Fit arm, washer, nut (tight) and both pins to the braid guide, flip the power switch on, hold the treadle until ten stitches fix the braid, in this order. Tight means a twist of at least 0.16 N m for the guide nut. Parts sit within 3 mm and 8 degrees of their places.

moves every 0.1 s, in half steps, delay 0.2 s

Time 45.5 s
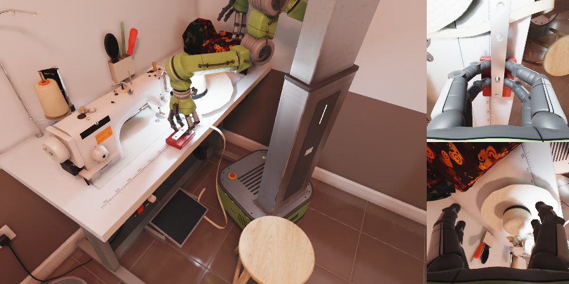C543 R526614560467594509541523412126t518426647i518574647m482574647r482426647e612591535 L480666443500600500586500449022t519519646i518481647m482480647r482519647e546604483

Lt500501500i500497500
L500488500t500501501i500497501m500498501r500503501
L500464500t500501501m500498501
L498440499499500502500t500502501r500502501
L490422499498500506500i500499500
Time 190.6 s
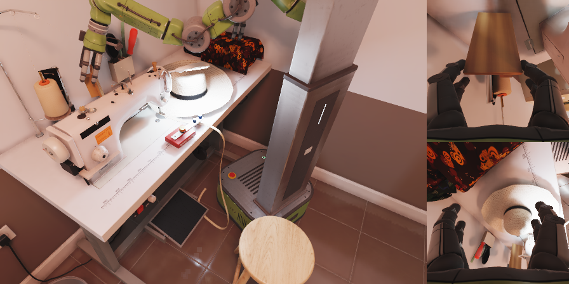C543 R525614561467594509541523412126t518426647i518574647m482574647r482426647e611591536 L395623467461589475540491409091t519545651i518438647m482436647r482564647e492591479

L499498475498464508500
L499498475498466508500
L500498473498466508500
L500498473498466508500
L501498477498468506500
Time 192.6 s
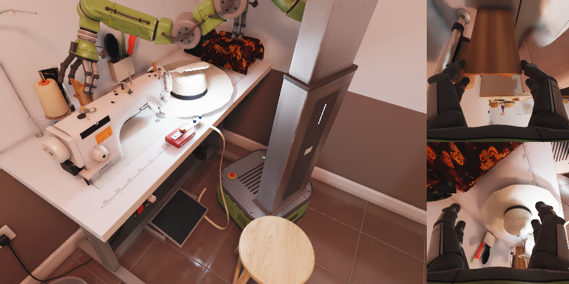C543 R525614561467594509541523412126t518426647i518574647m482574647r482426647e612591536 L391626450473583451585497447091t519545651i518438647m482436647r482564647e484588479

L512502514
L517500520
L518500522
L516500522
L516498522
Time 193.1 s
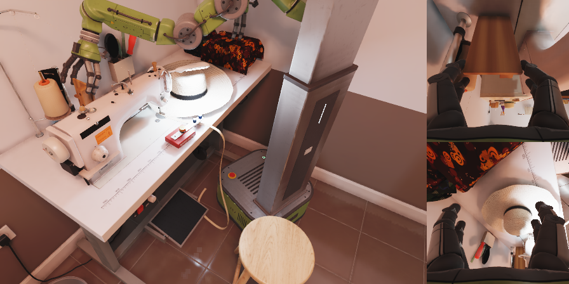C543 R526614561467594509541523412126t518426647i518574647m482574647r482426647e612591536 L393627453472583452585497447091t519545651i518438647m482436647r482564647e486588479

L516498522
L516498522
L518498522
L524500532
L529504540
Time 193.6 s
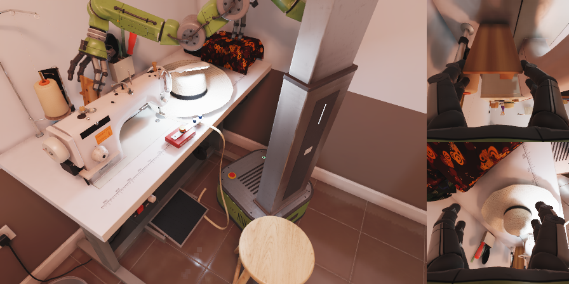C543 R525614561467594510541523412126t518426647i518574647m482574647r482426647e611591536 L397627459473583451585497447091t519545651i518438647m482436647r482564647e489590482

L533508543502500499500
L532510545503500497500
L530516545506500495500
L529518542507500496500
L529522540508500494500
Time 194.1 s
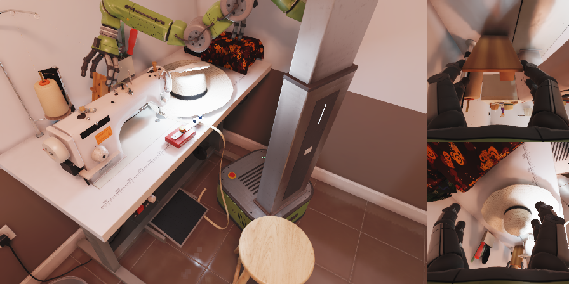C543 R525614561467594510541523412126t518426647i518574647m482574647r482426647e611591536 L404630470474584453585497447091t519545651i518438647m482436647r482564647e494593485

L528526540511500493500
L527532535511500493500
L525536533511500493500
L524538532511500493500
L520540529511500493500
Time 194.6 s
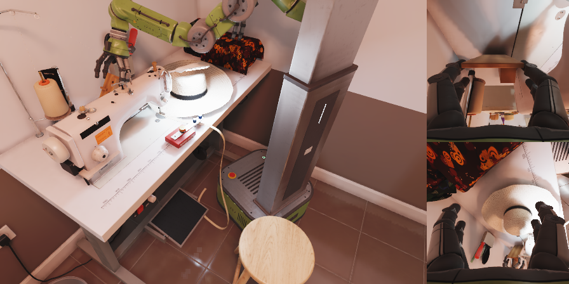C543 R525614561467594510541523412126t518426647i518574647m482574647r482426647e611591536 L411638481478589460584496447091t519545651i518438647m482436647r482564647e498595487

L518544522512500493500
L516548517512500493500
L509550511512500495500
L506552506510500495500
L504552501510500495500
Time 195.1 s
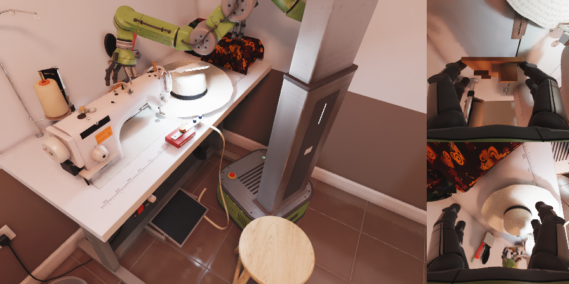C543 R525614561467594509541523412126t518426647i518574647m482574647r482426647e611591536 L415651488485594469584496446091t519545651i518438647m482436647r482564647e500597487

L502552499507500496500
L501548496505500497500
L501544496
L501534498
L502524499
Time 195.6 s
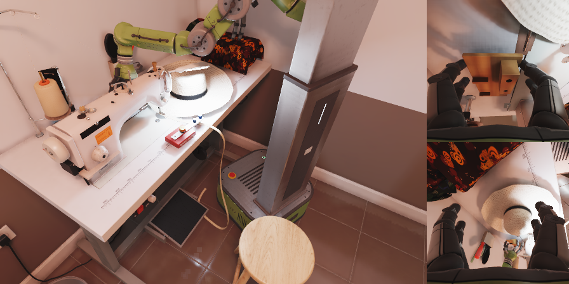C543 R525614561467594510541523412126t518426647i518574647m482574647r482426647e611591536 L416665488489596475584496446091t519545651i518438647m482436647r482564647e498597486

L502510501
hold
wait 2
L502498499t500495500i500507501
Lt500501500i500500501
Li500499500m500499500r500501500
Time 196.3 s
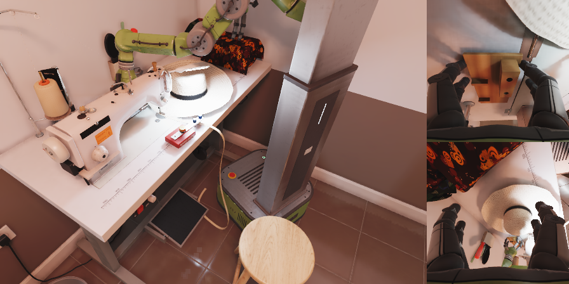C543 R525614561467594509541523412126t518426647i518574647m482574647r482426647e611591536 L416670488489596475584496446091t519545651i518438647m482436647r482564647e497597486

Lt500502500i500499500m500498500r500502500
Lt500502500i500498500m500497500r500503500
Lt500503501i500497500m500496500r500504500
Lt500513500i500493500m500493500r500507500
Lt500518498i500495500m500495500r500504500
Lt500517496m500499500r500501500
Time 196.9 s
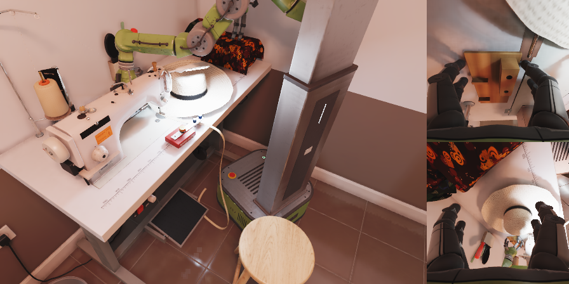C543 R525614561467594509541523412126t518426647i518574647m482574647r482426647e611591536 L416670488489596475584496446099t519549651i518434647m482432647r482568646e497597486

Lt500511496
hold
Lt500503499
hold
hold
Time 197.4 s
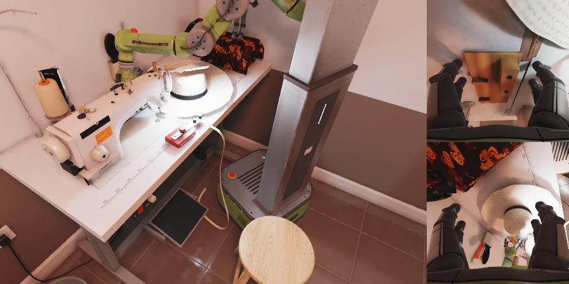C543 R525614561467594509541523412126t518426647i518574647m482574647r482426647e611591536 L416670488489596475584496446123t519569647i518430647m482430647r482570646e497597486

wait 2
L502486501
L502464501
L502442499501502502500
L504432499501506502500
L504420499499512502500
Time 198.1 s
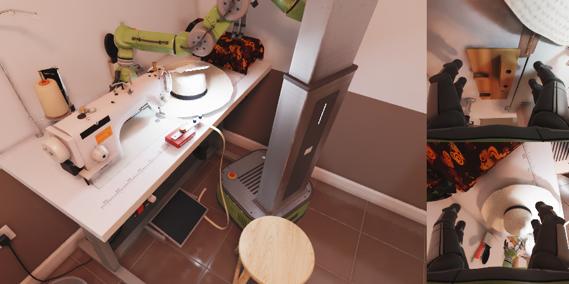C543 R525614561467594509541523412126t518426647i518574647m482574647r482426647e611591536 L415665488488596476584497446125t519570647i518430647m482430647r482570646e498597486

L502408499501518504500
L502400499501524504500
L504396499501526504500
L504394499500526506500
L502396499500526506500
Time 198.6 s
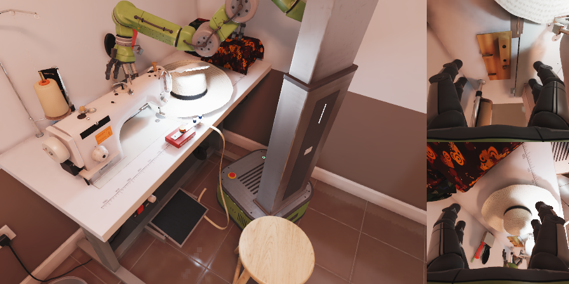C543 R525614561467594509541523412126t518426647i518574647m482574647r482426647e611591536 L416642488481596479574501433125t519570647i518430647m482430647r482570646e502597485

L505396497500526506500
L511396493500528506500
L522404484498530506500
L535416473496530507500
L552434461491530508500
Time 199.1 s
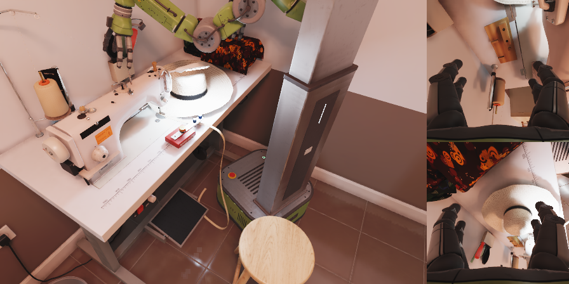C543 R525614561467594509541523412126t518426647i518574647m482574647r482426647e611591536 L417614487469594486555506417125t519570647i518430647m482430647r482570646e502593484

L565452451489532507500
L574468443487532509500
L579480439485532508500
L584488438484530505500
L583494442484528499500
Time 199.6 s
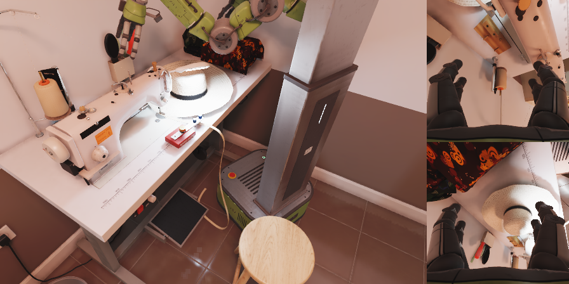C543 R526614561467594509541523412126t518426647i518574647m482574647r482426647e611591536 L432600475458590489528501404125t519570647i518430647m482430647r482570646e515592479

L580500443481528492500
L578506444481528488500
L577508448481526486500
L573510451483526486500
L561510458485522489500e549484519
